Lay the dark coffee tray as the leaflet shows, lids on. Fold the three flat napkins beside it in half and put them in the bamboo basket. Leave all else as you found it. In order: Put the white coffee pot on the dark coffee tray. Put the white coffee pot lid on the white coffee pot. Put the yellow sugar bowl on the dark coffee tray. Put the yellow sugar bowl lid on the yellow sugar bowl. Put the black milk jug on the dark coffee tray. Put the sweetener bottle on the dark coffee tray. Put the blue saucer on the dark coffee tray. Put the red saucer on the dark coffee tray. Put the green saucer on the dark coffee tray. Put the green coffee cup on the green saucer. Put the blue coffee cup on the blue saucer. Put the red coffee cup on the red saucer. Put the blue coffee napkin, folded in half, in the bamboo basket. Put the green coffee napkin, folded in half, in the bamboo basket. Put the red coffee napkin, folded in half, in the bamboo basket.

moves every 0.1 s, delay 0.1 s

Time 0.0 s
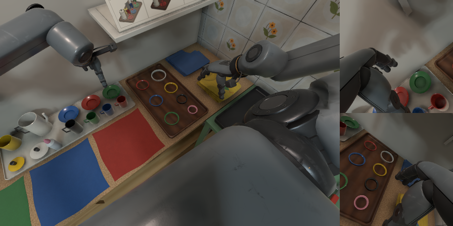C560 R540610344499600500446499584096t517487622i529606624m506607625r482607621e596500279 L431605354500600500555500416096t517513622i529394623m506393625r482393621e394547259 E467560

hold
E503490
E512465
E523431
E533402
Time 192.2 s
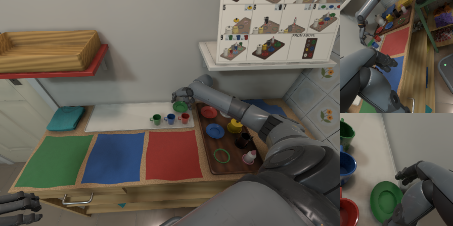C548 R517650405505599509418499558096t517487622i529606623m506607625r487540566e582591313 L408606255500600500421500439096t517513622i529394623m506393625r482393621e404591166 E472548

R497502503500493500500
R498502502
R500501501500498500500
hold
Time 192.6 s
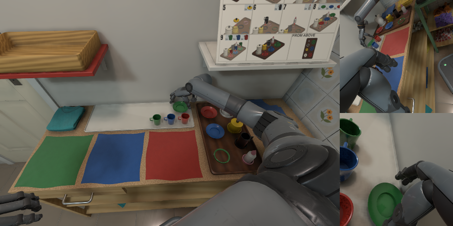C548 R515651407504599509412499548096t517487622i529606623m506607625r487540566e579590316 L408606255500600500421500439096t517513622i529394623m506393625r482393621e404591166 E472548

hold
hold
R500501500
R500502500500501501500
R500503501
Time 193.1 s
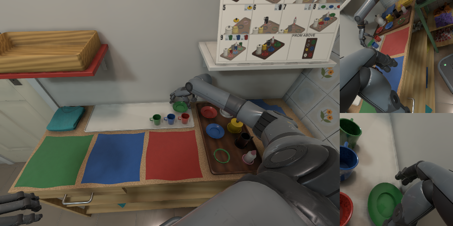C548 R515651407504599509412499548096t517487622i529606623m506607625r487540566e579590316 L408606255500600500421500439096t517513622i529394623m506393625r482393621e404591166 E472548

R501504501
R501505501500501501500
R500506501
R500505501
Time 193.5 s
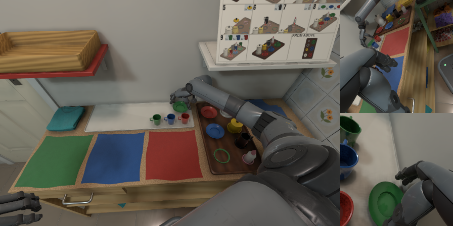C548 R516653407503600509413498549096t517487622i529606623m506607625r487540566e578591315 L408606255500600500421500439096t517513622i529394623m506393625r482393621e404591166 E472548

R500505500
R500506500
R500506500
R500504500
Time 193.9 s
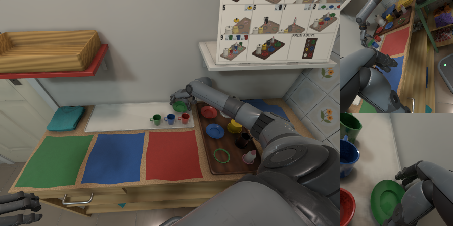C548 R516655407503600509413498549096t517487622i529606623m506607625r487540566e577592315 L408606255500600500421500439096t517513622i529394623m506393625r482393621e404591166 E472548

R500503500
hold
R500501500
hold
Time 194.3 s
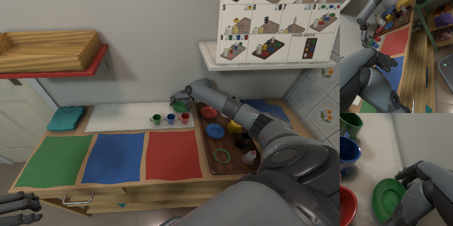C548 R515657408503600509413498549096t517487622i529606623m506607625r487540566e577593315 L408606255500600500421500439096t517513622i529394623m506393625r482393621e404591166 E472548

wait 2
Rt500504501i499492501m500496499
Rt500510502i499486502m500490500
Rt500510502i499486501m500488500
Rt500505501i500501500m500488500
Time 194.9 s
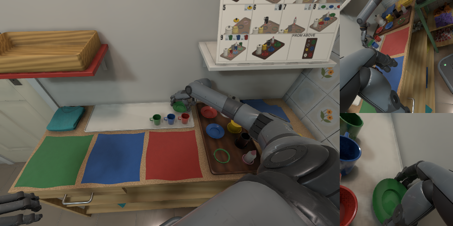C548 R515657408503600509413498549090t517492623i528597625m506598625r487540566e576593315 L408606255500600500421500439096t517513622i529394623m506393625r482393621e404591166 E472548

Rt500506501i500500501m500501500
Rt500511502i500497501m500502500r500500498
Rt500513503i500493501m500501501r500500497
Rt501511502m500497500
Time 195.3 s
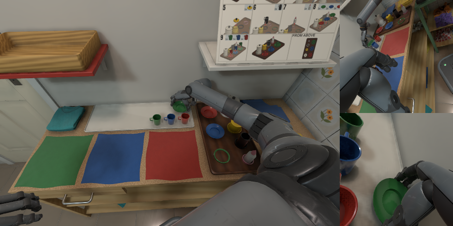C548 R516657408503600509413498549089t516494623i528599625m506599625r487540566e576593315 L408606255500600500421500439096t517513622i529394623m506393625r482393621e404591166 E472548

Ri499492501m500495500r500500497
Rr500500497
hold
R500497499500501500500t501511502m500497500r500500497
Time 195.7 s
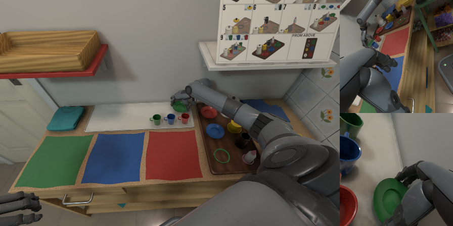C548 R516657408503600509413498549088t517494623i528598625m506598625r487540562e576593315 L408606255500600500421500439096t517513622i529394623m506393625r482393621e404591166 E472548

R500491498500503500500
R501485497500505500500e512494497
R504482495500509500500r500501498
R508483494500513500500
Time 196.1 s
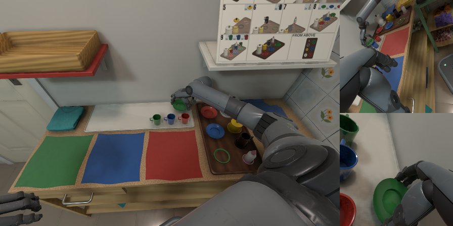C548 R516652406503600509416498554088t517494623i528598625m506598624r487540559e579591315 L408606255500600500421500439096t517513622i529394623m506393625r482393621e404591166 E472548

R512486494499516500500
R514491494499516500500r500501499
R515493495500516499500
R515493495500517499500
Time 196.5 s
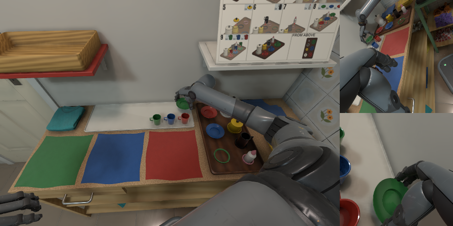C548 R521647404505600507431498572088t517494623i528598625m506598624r487542557e586591310 L408606255500600500421500439096t517513622i529394623m506393625r482393621e404591166 E472548

R516493495499517500500
R516494494499516500500
R516494494499516499500
R516494492499516499500
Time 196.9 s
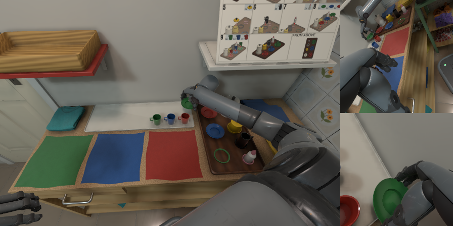C548 R528644401506600505451499587088t517494623i528598625m506598624r487542557e590592305 L408606255500600500421500439096t517513622i529394623m506393625r482393621e404591166 E472548

R518495488500516500500
R521496482500516500500
R523498475499515499500
R523500470499513499500
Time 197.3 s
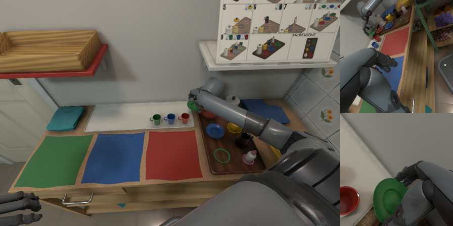C548 R538642394508600503476499597088t517494623i528598625m506598624r487542557e596594296 L408606255500600500421500439096t517513622i529394623m506393625r482393621e404591166 E472548

R523501468500512500500
R523501468500512500500
R523501468499512499500
R521502467499511499500
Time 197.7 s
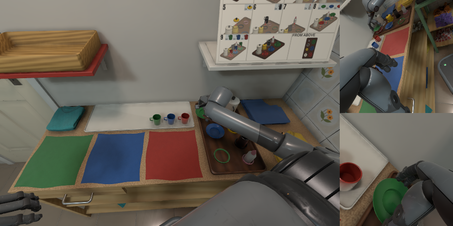C548 R546642382507600502491499600088t517494623i528598625m506598624r487542557e602594286 L408606255500600500421500439096t517513622i529394623m506393625r482393621e404591166 E472548

R518502466500510499500
R516502465500509499500
R513502463500507500500
R510503462500506500500
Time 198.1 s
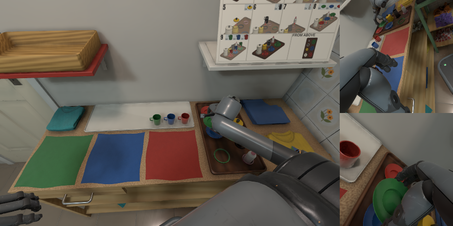C548 R554643367508600501506498600088t517494623i528598625m506598624r487542557e606594272 L408606255500600500421500439096t517513622i529394623m506393625r482393621e404591166 E472548

R508504462500506500500e507494467
R507504462500505500500
R506504461500504499500
R505504461500504499500
